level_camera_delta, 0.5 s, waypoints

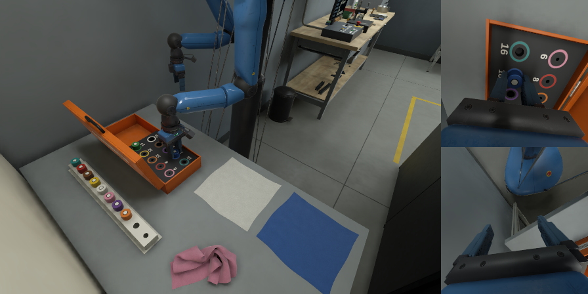R -206 569 1099, 0 100 0, 43 0 -90, 94. L -165 628 626, 0 100 0, -64 0 -77, 31. Base. Camera 701, 3 69 73, 100 -4 0

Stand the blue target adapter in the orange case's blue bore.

R500500500 L500500500500500500514 B500500500
